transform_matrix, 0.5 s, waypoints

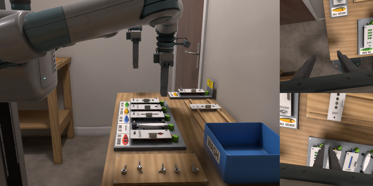R 559 53 67, 0 0 -100, 0 -100 0, 15. L 450 325 135, 0 0 -100, 2 -100 0, 80. Base. Camera 427 -909 350, 4 96 -28, 100 -4 0
right matrix: 1.000 0.001 -0.005 0.559 0.001 -1.000 0.000 0.053 -0.005 0.000 -1.000 0.067; gripper: 0.015
left matrix: 1.000 0.018 -0.005 0.450 0.018 -1.000 0.002 0.325 -0.005 -0.002 -1.000 0.135; gripper: 0.080
base: 0.000 0.000 0.000

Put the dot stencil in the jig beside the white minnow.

right matrix: 1.000 0.001 0.002 0.729 0.001 -1.000 0.000 0.015 0.002 0.000 -1.000 0.057
left matrix: 1.000 0.018 -0.005 0.449 0.018 -1.000 0.002 0.325 -0.005 -0.002 -1.000 0.135
